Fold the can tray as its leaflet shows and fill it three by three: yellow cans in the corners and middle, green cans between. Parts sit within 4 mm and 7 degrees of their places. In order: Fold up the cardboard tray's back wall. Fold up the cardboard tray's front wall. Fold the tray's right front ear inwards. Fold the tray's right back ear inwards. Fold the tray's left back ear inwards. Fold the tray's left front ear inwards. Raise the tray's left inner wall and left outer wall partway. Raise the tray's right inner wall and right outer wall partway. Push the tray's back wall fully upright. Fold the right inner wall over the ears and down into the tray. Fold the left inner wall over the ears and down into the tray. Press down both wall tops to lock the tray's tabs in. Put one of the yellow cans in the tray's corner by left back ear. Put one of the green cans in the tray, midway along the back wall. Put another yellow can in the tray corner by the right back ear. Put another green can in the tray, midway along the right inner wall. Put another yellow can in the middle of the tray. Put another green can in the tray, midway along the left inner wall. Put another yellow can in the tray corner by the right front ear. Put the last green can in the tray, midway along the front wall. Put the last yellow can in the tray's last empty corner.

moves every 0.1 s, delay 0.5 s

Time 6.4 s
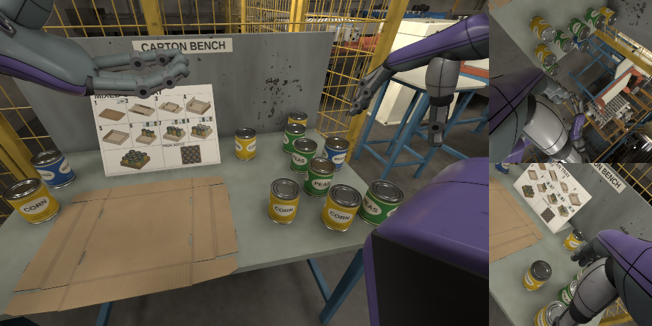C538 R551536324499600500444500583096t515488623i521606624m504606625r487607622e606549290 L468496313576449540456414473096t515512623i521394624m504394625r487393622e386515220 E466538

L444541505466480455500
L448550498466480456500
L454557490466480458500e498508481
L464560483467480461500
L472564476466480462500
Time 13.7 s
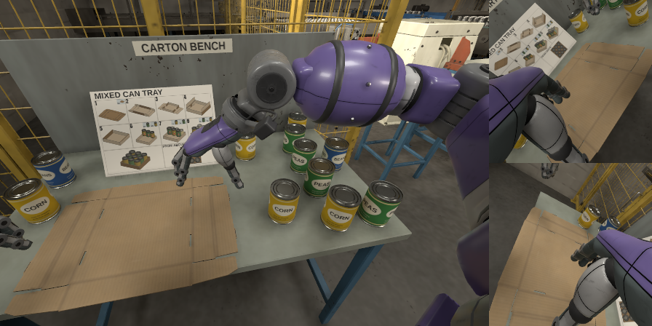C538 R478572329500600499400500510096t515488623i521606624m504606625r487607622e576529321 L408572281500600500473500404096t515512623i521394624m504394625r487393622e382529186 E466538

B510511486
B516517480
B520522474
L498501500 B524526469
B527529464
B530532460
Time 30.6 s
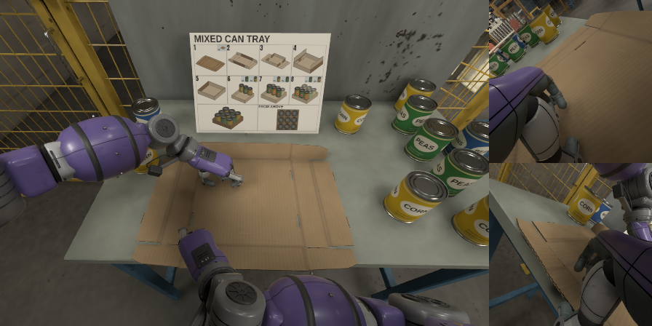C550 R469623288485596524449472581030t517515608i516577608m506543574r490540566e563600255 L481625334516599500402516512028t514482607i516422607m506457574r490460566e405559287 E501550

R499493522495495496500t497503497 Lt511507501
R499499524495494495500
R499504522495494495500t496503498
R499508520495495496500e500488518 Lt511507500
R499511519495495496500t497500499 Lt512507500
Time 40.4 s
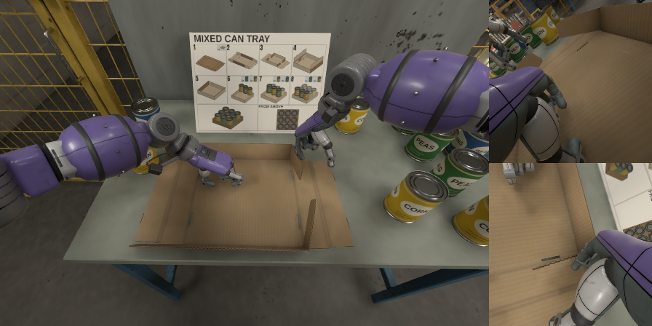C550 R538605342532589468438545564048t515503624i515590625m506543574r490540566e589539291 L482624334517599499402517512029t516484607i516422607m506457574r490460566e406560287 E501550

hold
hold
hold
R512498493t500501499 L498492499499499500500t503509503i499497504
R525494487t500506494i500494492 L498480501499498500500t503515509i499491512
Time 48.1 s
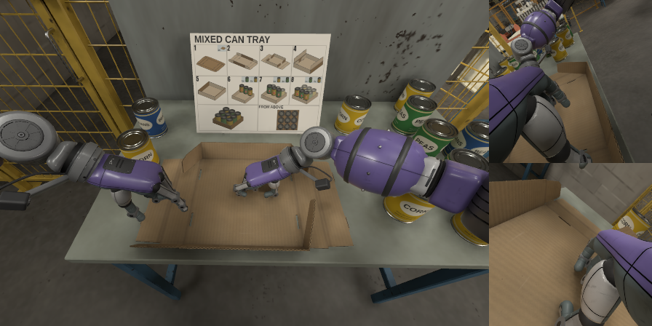C550 R503625326484599499402484492029t516516607i516577607m506544574r490540566e587564284 L456596295525596490403525493049t515497624i515409626m506457574r490460566e373536249 E501550

L499528498
L497520508500501500500
Rt500497499 L495508514
L496496526
L501487537
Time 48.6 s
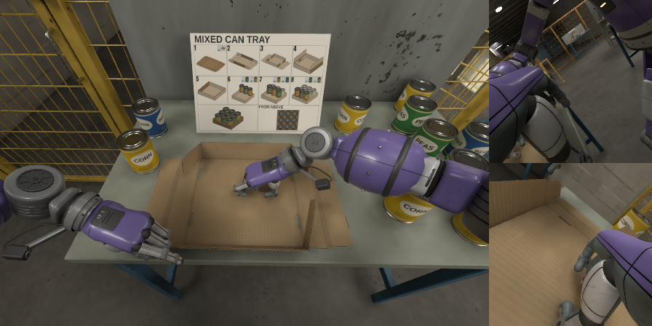C550 R503624326484599499402484492029t516516607i516577607m506544574r490540566e587564284 L457608280544589488414546523049t515497624i515409626m506457574r490460566e373541248 E501550

L511484539
L522486536
L531490527e515503529
L536493518
L538497506t499499500
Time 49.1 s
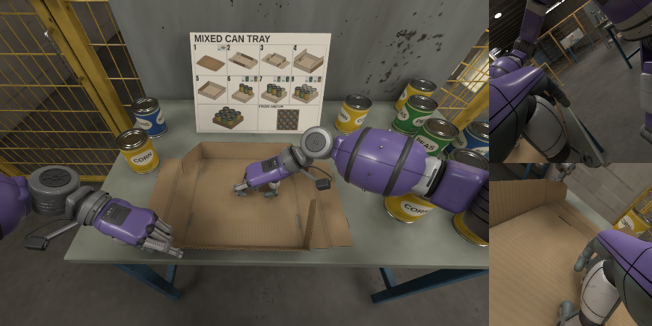C550 R503624326484599499402484492029t516516607i516577607m506544574r490540566e587564283 L455610290544589487415546524049t516497625i515409626m506457574r490460566e376544255 E501550

L536502496t498499500
L531505488
Rt500497500 L525507484
L514505489
hold
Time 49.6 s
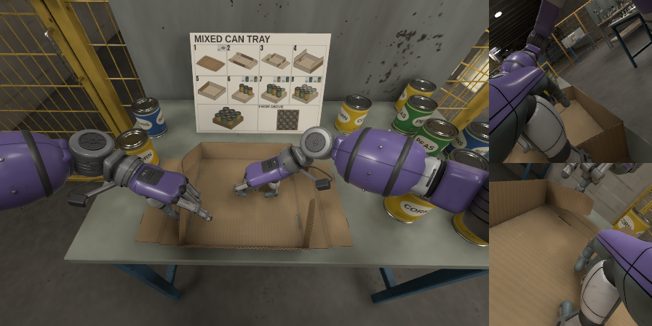C550 R503624326484599499402483492029t516517607i516577607m506544574r490540566e587564283 L471605302544589487414546524050t516498624i515409626m506457574r490460566e384547269 E501550

hold
L500500501t501499500
L498500502i500502498
L490497508t501495495i500507489e498494499
L480493515t502490488i501511482
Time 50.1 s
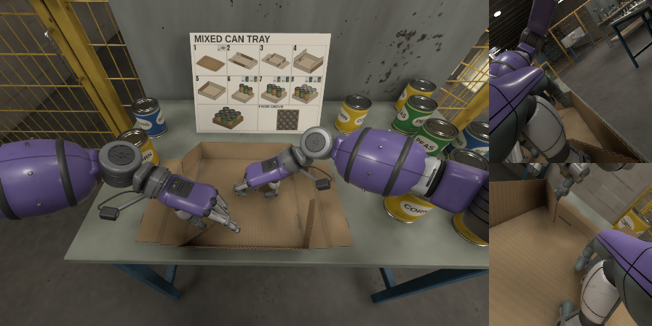C550 R503624326484599499402484492029t516516607i516577607m506544574r490540566e587564283 L482607297544589487414545524049t514498624i515409626m506457574r490460566e386549272 E501550

L472488515t501489484i501509486
R501504499 L469483510500500501500t500496491i501503493
R501492498499499501500 L471477509501502503500t500497494i500501499
R501481496499497501500 L475475509502504505500t500497498i500503499m500500499r500500499
R498483487500488501500t500500499 L469484512504507510500t500499498i499500500m501500500r499500500e497483500
R496496477500479501500t500502499 L460496516506509514500t500499499i500499500m500500501r499500500e500485505
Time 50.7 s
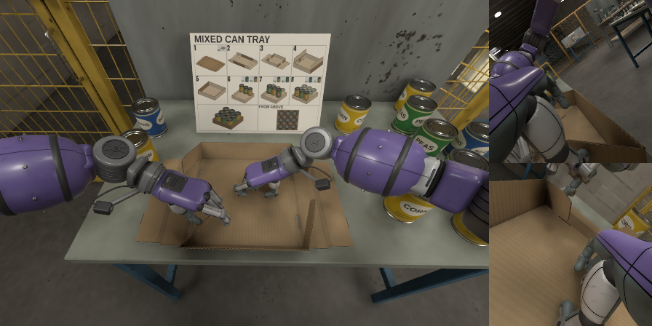C550 R503625326483599499402483492029t516517607i516577607m506544574r490540566e587564283 L476605301544589488414546524035t516489616i516421611m506457574r490460566e384547270 E501550

R496510480500481500500e491504505 L458506519506510514500t500500499m500500501r500500501e503491508
R497518488499488500500t500501500e491506503 L460516518505510514500r501500500e505496509
R500517495499495500500 L468529514504508512500e507502510
R501515496 L476541510503506509500e508509510
R501510498 L481546508503505507500
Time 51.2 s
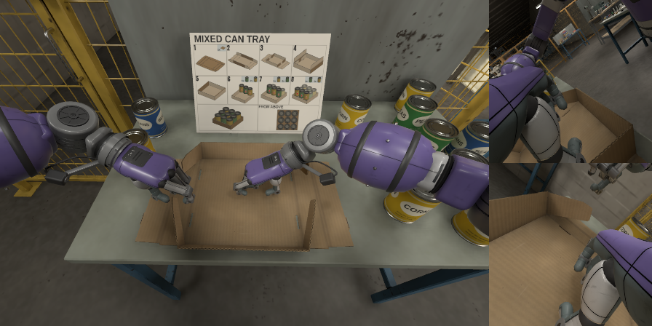C550 R502619321483598497404483479030t516515607i516577607m506544574r490540566e587562284 L458595307533594490412534533029t516484607i516424608m507457574r490460566e381539267 E501550

L485546507503504506500
L489536506502502504500
Rt501497501 L493525504501502503500
R500509498499499501500 L496514502501501502500
hold
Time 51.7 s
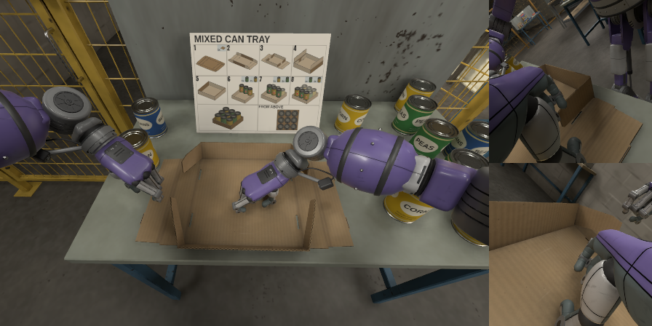C550 R502625317484598494408483465028t515518606i516577607m506544574r490540566e584564285 L440609314512599494413513548029t516483607i516423608m506457575r490460566e384541272 E501550

Rt502497501
Rt502497501
Rt502496501 L500501501
L502505501
R500510499 L503509501
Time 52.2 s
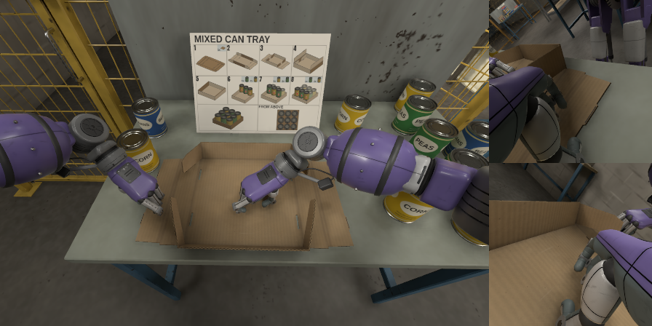C550 R502625316485599495408484464028t515518606i516577607m506544574r490540566e584564285 L435624316506600496414507551029t516483607i516423608m506457575r490460566e387546274 E501550

R500511499 L505507501
L508503501
L509501500
L509500500e502498504
L506496501499500498500e501496503
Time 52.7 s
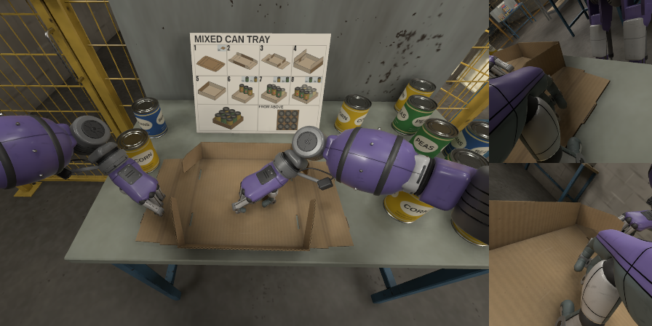C550 R502625317485599495408484464028t516517606i516577607m506544574r490540566e584564285 L436626316506600496414507551029t516483607i516423608m506457575r490460566e388547275 E501550

L505491501498501497500
Rt501497501 L504485501497501496500t498497499
L505481501497500495500
L507477501496500493500t497496498
L510473500495501492500t496495498
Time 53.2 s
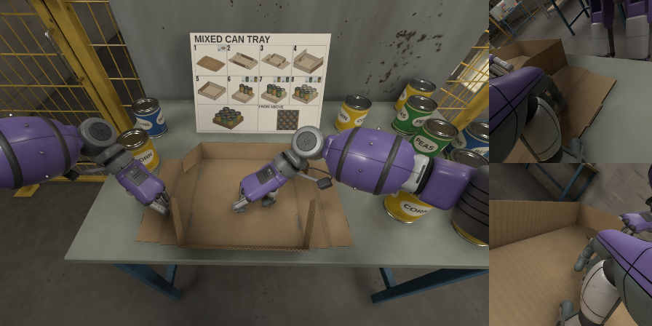C550 R502625317485599495408484464029t516517607i516577607m506544574r490540566e584564285 L439625316506600496414507551031t518486608i516423608m506457575r490460566e389546276 E501550

L515471500495501491500t496495497
L520470501494500491500t496495497
L524473501495500493500e504494506
Rt500497501 L529477500497501496500t497497498e505493508
L533482500499501498500e506495509
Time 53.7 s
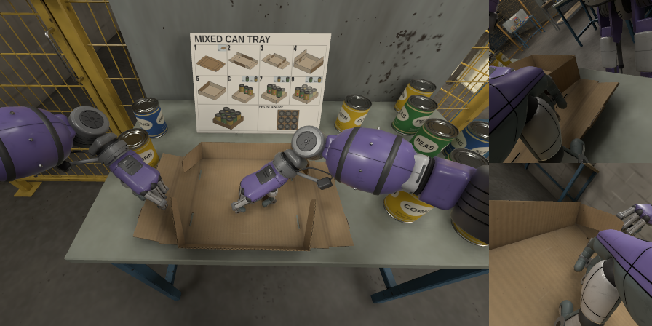C550 R502625317485599495408484464029t517516607i516577607m506544574r490540566e584564285 L441615316516598490416519550031t518486608i516423608m506457575r490460566e388545276 E501550

L533487500t498500499e507498509
L531492500e509499510
L529496501t499502500
L526499501
L520500501t500502500
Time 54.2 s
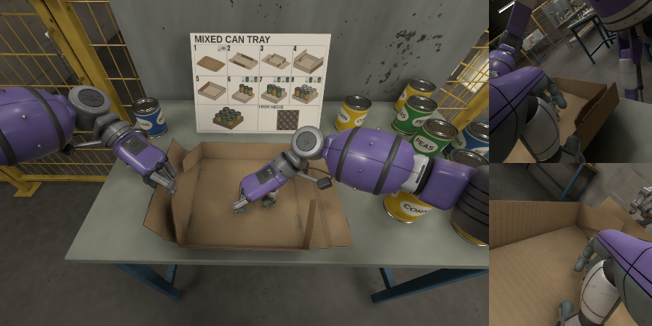C550 R501624317485599495408484464029t516516607i516577607m506544574r490540566e584564286 L454601316526595485418530549026t515480605i516423608m506457575r490460566e389542279 E501550

L512501501t500502500
Lt500502500
Lt500502500
hold
hold
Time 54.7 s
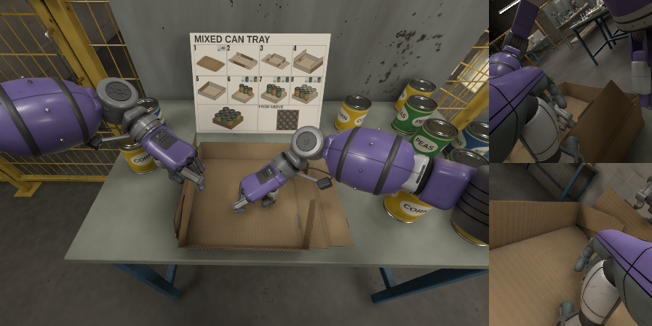C550 R501625317485599495408484464029t516516607i516577607m506544574r490540566e584564286 L468599316526595484418530549027t515482606i516423608m506457575r490460566e394542284 E501550

L487501501t501501500
L473502501
L464504502e487497487
L463503502e488496488
L469489502t500499499e489492489
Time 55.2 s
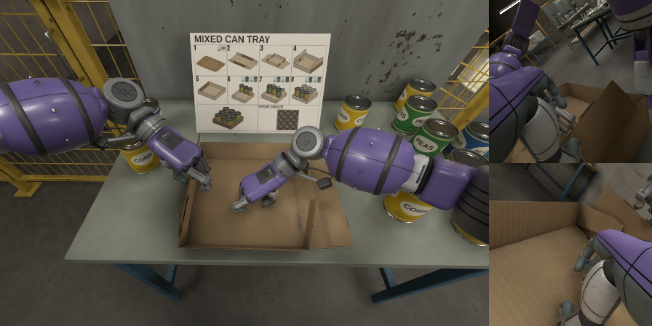C550 R501625317485599495408484464029t516516607i516577607m506544574r490540566e584564286 L469599316526595485418530549029t515484607i516423608m506457575r490460566e395542284 E501550

R501510499 L477479503e491489491
R502499498 L504494508500498502500e503496504
R504487498 L531517514501496503500e516507518
R509474502499500501500t501499500 L544527517502496504500e524511524
R517470504500499500500t500502499 L545527516502496504500e528512524
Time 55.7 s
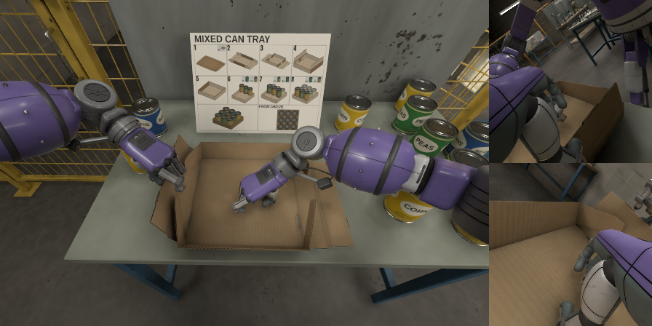C550 R501624316485599495408484464029t516516607i516577607m506544574r490540566e584564285 L452597316527595485418531549030t516484607i516423608m506457575r490460566e388540277 E501550

R530481507500498499500 L544528515502496504500e530513523
R541495510500497498500 L544530515502495504500e532514522
R546500512500497498500t500501500 L544530516503495504500e534514520
R547500512501496498500 L542529515503496503500e535514517
R547501512501496498500 L531529511502497502500e530515512
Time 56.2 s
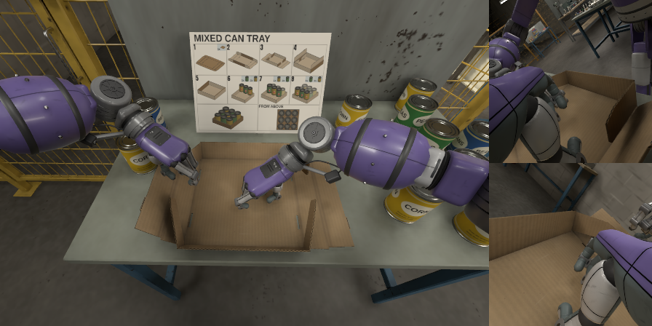C550 R506615316485599495408484463031t517514607i516577607m506544574r490540566e588559284 L466604323522597488414525545029t516483607i516423608m506457575r490460566e397543285 E501550

R546501512501497497500 L518527506502498501500
R547500512501497497500 L507522502
R546503511501496497500 L501516499
R542511510501497497500 L500509499
R533520509500497497500 L500509499t499501501
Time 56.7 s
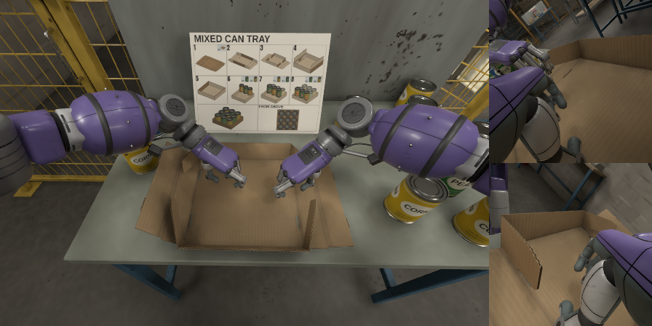C550 R530614323488599495410487457029t516516607i516577607m506544574r490540566e596555280 L487619330517598492410518539029t516483607i516423608m506457575r490460566e415551295 E501550

R520524506500498498500e494504505 L500508499499500500500
R509522504 Lt499502501
R503513502
Lt499503501
hold
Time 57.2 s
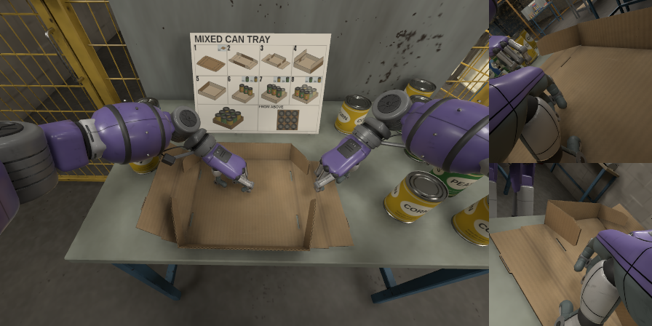C550 R554618329493600496413492452029t516517607i516577607m506544574r490540566e598554279 L489625332516599494409517538027t516482606i516423608m506457575r490460566e417554296 E501550

hold
R499506502 L500509499t499503501
R498510502 L500510498
R496508501 L500511498
R493503501 L499512498t499503501
R491503501t499500500
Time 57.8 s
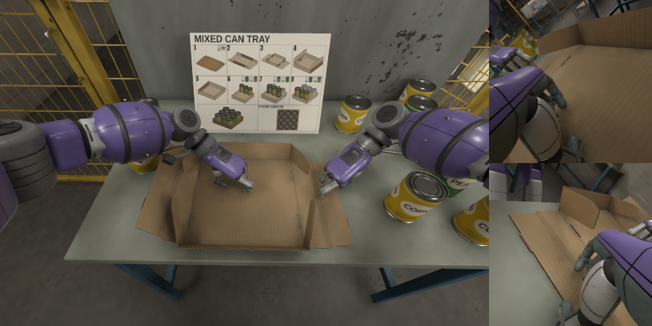C550 R556624329494600497413493451029t516516607i516577607m506544574r490540566e596556280 L489625332515599495409516538028t516483606i516423608m506457575r490460566e417553296 E501550

R491502501 Lt499504501
R492498501499499502500
R494492501498499504500t497502499
R494486501497500505500t496503498
R493481501497500505500t495505498
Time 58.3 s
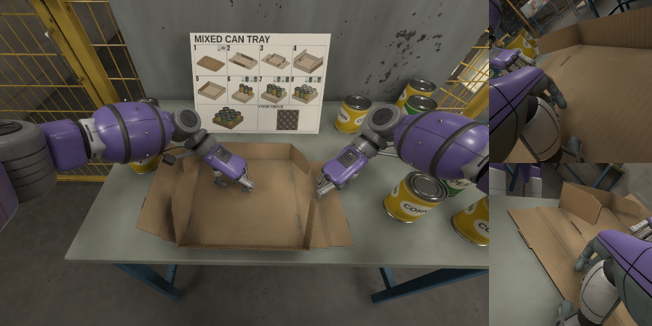C550 R554626330494600497413494452029t517516607i516577607m506544574r490540566e595557281 L489625332515599495409516538028t516483606i516423608m506457575r490460566e417553296 E501550

R491477501496499506500t495505497
R488474502496499508500t495506497
R483472502495499510500t495506497
R478471502494499510500t495506497e495494507
R472473502495499508500t495505497
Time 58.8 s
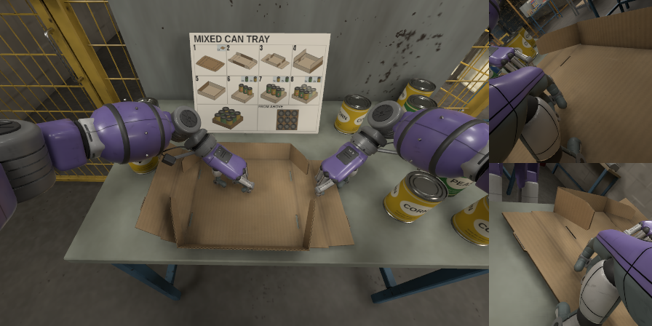C550 R553622330490599494413488452032t519513608i516577607m506544574r490540566e595556281 L489625331515599495409515538029t516484607i516423608m506457575r490460566e417553296 E501550

R470478502
R468483501499499502500t498501499
R468487502t499499500
R468491502t500498500
R470495502t500498500
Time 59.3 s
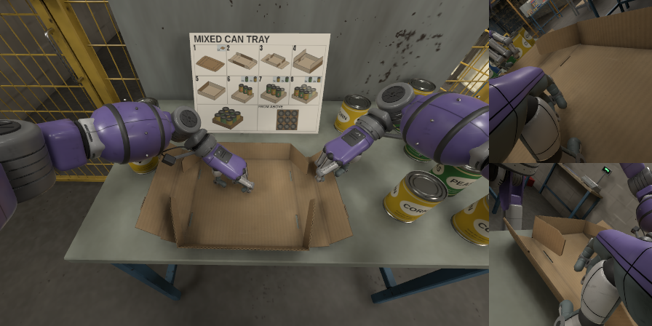C550 R546607330476596486416472454027t515519606i516577607m506544574r490540566e594553284 L489625331515599495409515538029t516483607i516423608m506457575r490460566e417553296 E501550

R474499502t500498500e491499507
R479501502t501498500
R488502502t501498500 Lt500504501
Rt501498500
Rt500498500
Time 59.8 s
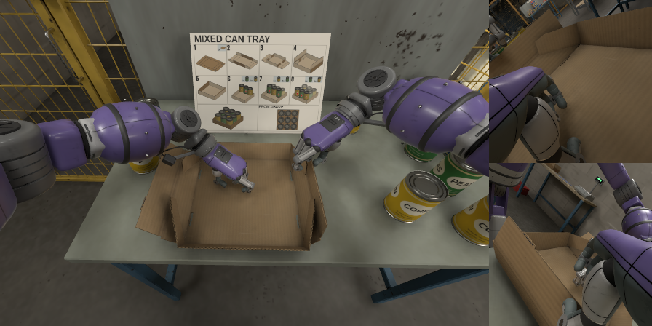C550 R529599330473595485417470453026t514519606i516577607m506544574r490540566e589553287 L489625331515599495409515538029t516483607i516423608m506457575r490460566e417553296 E501550

R500501501t500498500
Lt500504501
R501501501
R510502501
R521503501
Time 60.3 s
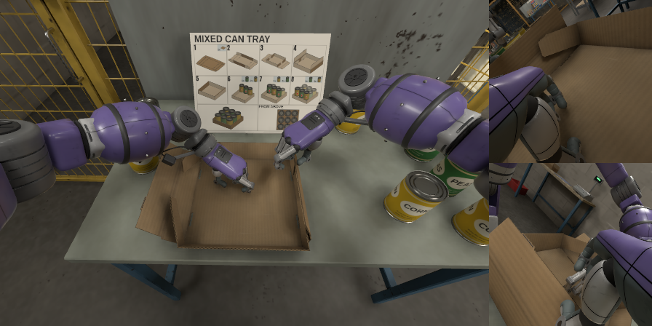C550 R522598330473595485417469453028t516517607i516577607m506544574r490540566e587553289 L489624331515599495409515538029t516483607i516423608m506457575r490460566e417553296 E501550

R529505501
R532505501
R530496501t500500499
R525487501
R519484502t500501499e509488496
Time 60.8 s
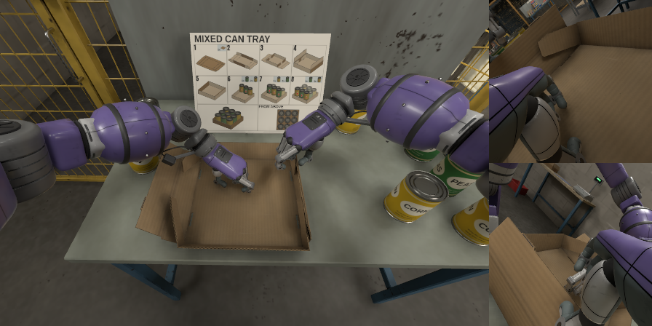C550 R525599330473595485417469453030t516516607i516577607m506544574r490540566e589553287 L489624331515599495409515538028t516483607i516423608m506457575r490460566e417553296 E501550

R512486502 L499510498t500505501
R506492502t501500500 L498500497
R502498501t500499500 L497485497e493491499
L498466498e489481500
L499453499t501497499e488475500
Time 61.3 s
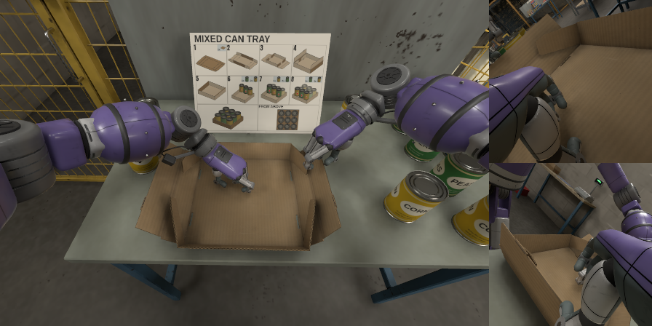C550 R540596330473595485417469453029t516516607i516577607m506544574r490540566e595550284 L489624331515599495409515538029t516483607i516423608m506457575r490460566e417553296 E501550

L500450499t500496499e489475500
L501449500e491474500
L500452500e493476500
L500453500e495477500
L499462499e496481500
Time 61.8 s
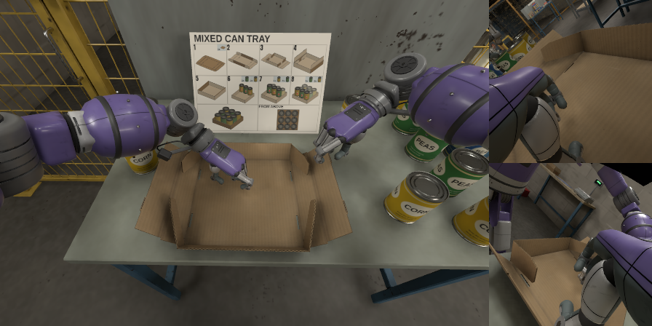C550 R543593330473595485417469453029t516516607i516577607m506544574r490540566e596549283 L489615330516599494409517538033t516488608i516423608m506457575r490460566e412546295 E501550

L500472499
L500486500
hold
hold
hold
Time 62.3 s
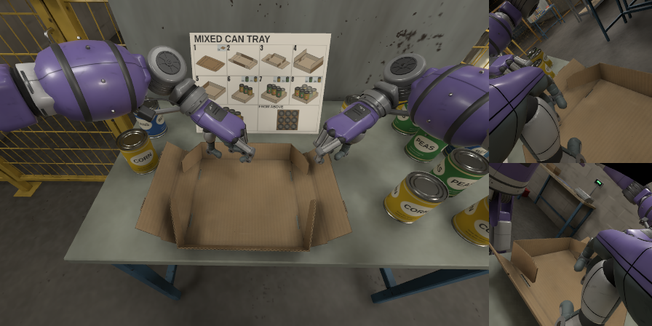C550 R543593330473595485417469453029t516516607i516577607m506544574r490540566e596549283 L489588330516599494409517538029t516484607i516423608m506457575r490460566e408533295 E501550

hold
hold
R500500499 L500501499
hold
hold
hold
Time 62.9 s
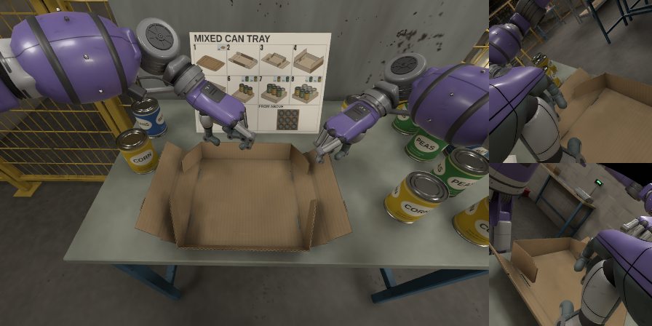C550 R543593329473595485417469453029t516516607i516577607m506544574r490540566e596549283 L489582330516598493409517538029t516484607i516423608m506457575r490460566e408531295 E501550

L499500500
L493500500500497502500
L483498499500493505500
L471496498499488507500
L463494495499484508500
L457493492500480509500e465492470
L454492489500477509500e462493463
L455491486501476507500e464492459
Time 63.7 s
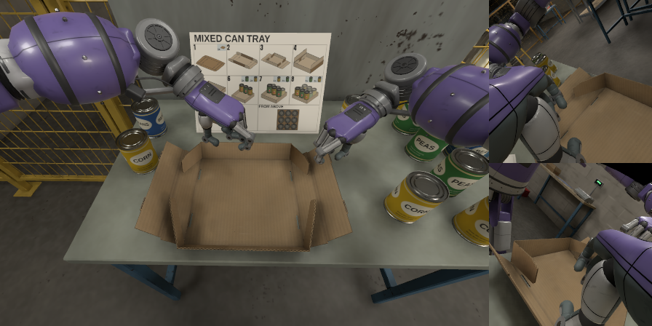C550 R543593329473595485417469453029t516516607i516577607m506544574r490540566e596548283 L486582329514599494408515535029t516484607i516423608m506457575r490460566e405530293 E501550

L458490483501474505500e465494454
L464489482501475503500
L471491482501477501500
L478492483502480500500
L484493485502484499500
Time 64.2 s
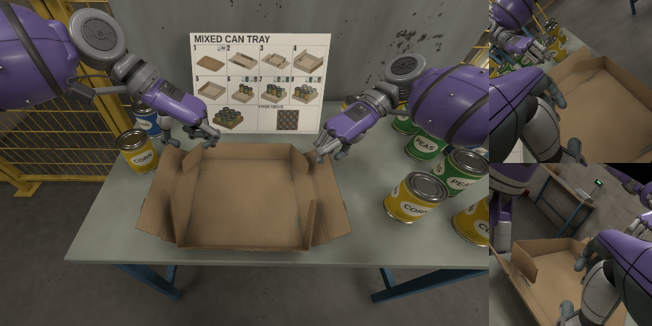C550 R543593329473595485417469453029t516516607i516577607m506544574r490540566e596549283 L464579326501600496400501500029t516484607i516423608m506457575r490460566e386525276 E501550

L490495489501489498500
L495498495500495499500
L499500499500498500500
hold
L500500500
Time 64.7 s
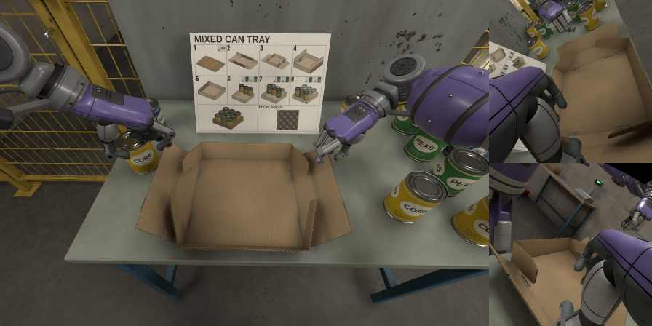C550 R543593329473595485417469453029t516516607i516577607m506544574r490540566e596549283 L447574316498600499409498459029t516484607i516423608m506457575r490460566e374526253 E501550

hold
hold
R511500497500508499500 L508507509501497499500
R522500493500515499500 L516515518502493498500
R530501491500519499500 L523520524503490497500
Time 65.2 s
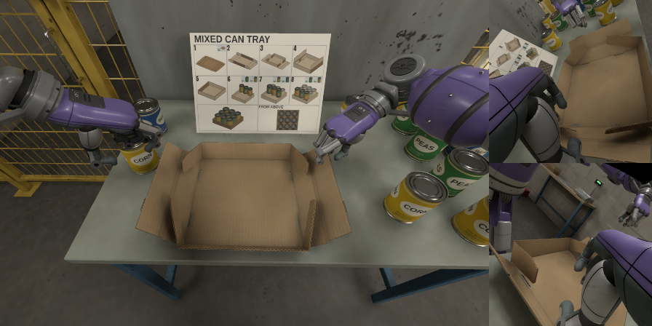C550 R543593329473595485417469453029t516516607i516577607m506544574r490540566e596549283 L446573314500600500413500452029t516484607i516423608m506457575r490460566e373526250 E501550

R532501490501521498500 L526523529504488496500
R531506490501522498500 L528525531504487496500e516503533
R529511491500520498500 L528526531504487496500e518505534
R524513493500516499500 L529526532505486496500
R516512495500511500500 L529526532505486496500
R508507498 L529525533505487496500
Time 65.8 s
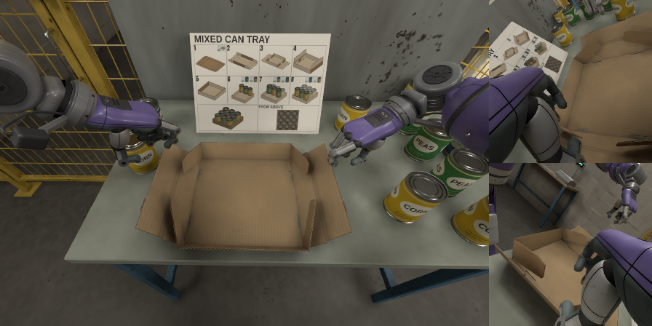C550 R555594326473596493407472477029t516516607i516577607m506544574r490540566e608547269 L454581325504600504420506440029t516484607i516423608m506457575r490460566e377527261 E501550

R502503499500501499500 L528526532505487496500
R500501500 L528525531505486496500
R500500500500500500500 L526523529505487497500
L521518524504490497500
L516513518503492498500
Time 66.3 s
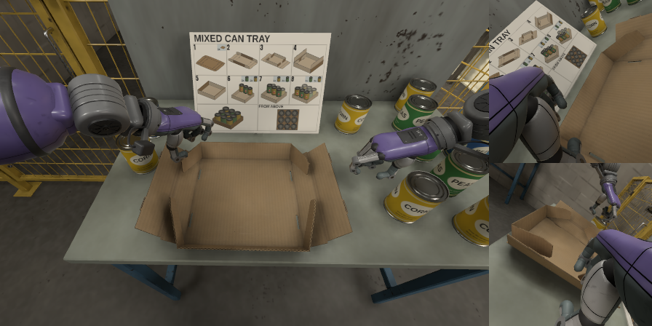C550 R565599323474596500404474502029t516516607i516577607m506544574r490540566e615545256 L470594342508599512438515423029t516484607i516423608m506457575r490460566e389533279 E501550

L508507509502496499500
hold
hold
hold
hold
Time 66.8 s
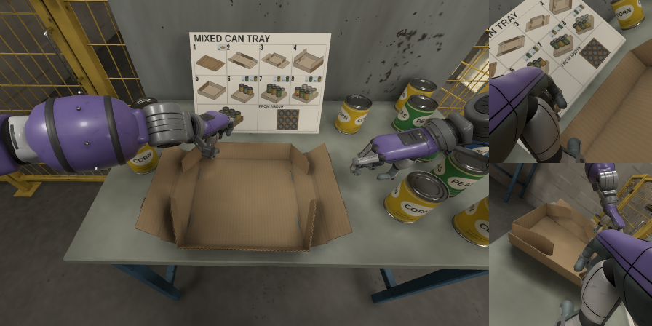C550 R565599323474597500403474502029t516516607i516577607m506544574r490540566e615545256 L483605356510597521456523413029t516484607i516423608m506457575r490460566e402547289 E501550

hold
L500499501
hold
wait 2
Rt500500501i500501502m500500501
Rt501496508i500507510m500501511r500499505
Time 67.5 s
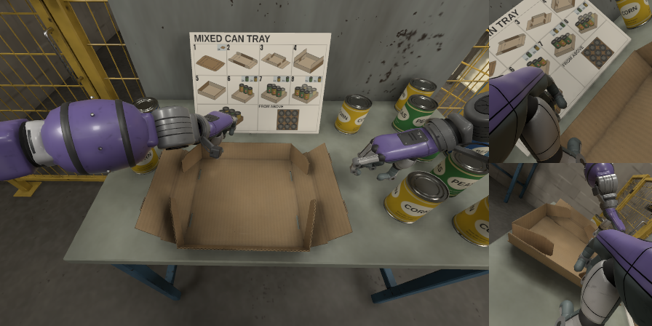C550 R565599323474597500403474502029t516516607i516577607m506544574r490540566e615545256 L483606357511597522457524413029t516484607i516423608m506457575r490460566e403548289 E501550

Rt503487515i501517517m498514535r499500524
Rt498478514i503521513m498537546r498527550
Rt498478507i505515505m498557535r498555549
Rt499486502i504506501m500541514r498563526
Rt500494500i502505500m500523501
Rt500498499m500511499r500517497
Rt499499500
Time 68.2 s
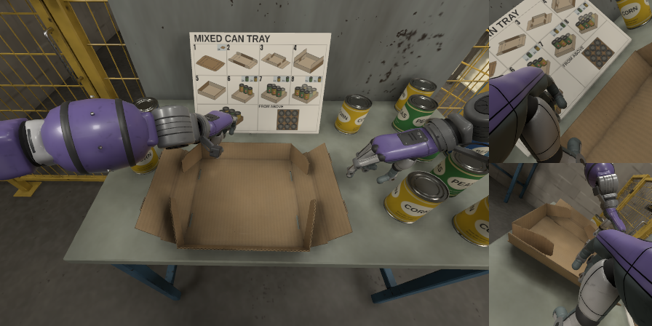C550 R565599323474597500403474502059t517503622i517596624m504558611r489543596e615545256 L483606357511597522457524413029t516484607i516423608m506457575r490460566e403548289 E501550

hold
hold
Lt501502505i500496507m500500505r500500501
Lt502509513i500487515m499496522r499501516
Lt500519515i502478515m498474542r498486542
